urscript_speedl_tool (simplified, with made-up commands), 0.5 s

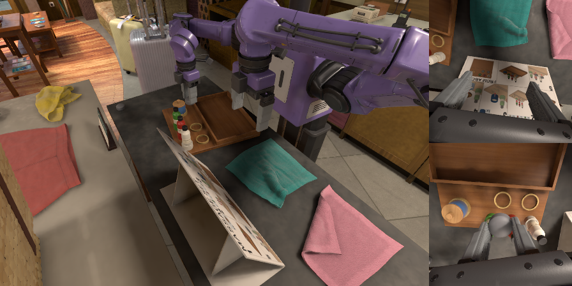R -108 501 804, 0 100 0, 59 0 -81, 39. L 77 350 480, 0 100 0, 49 0 -87, 94. Base. Camera 673, -2 68 73, 100 2 0

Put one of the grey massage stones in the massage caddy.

right: speedl(in_tool([0.003, 0.004, 0.159, 0.00, 0.00, 0.00]), a=5)
right: rq_move(154)
left: speedl(in_tool([0.000, 0.000, 0.000, 0.00, 0.00, 0.00]), a=5)
left: rq_move(0)
set_base([0.000, 0.000, 0.000])
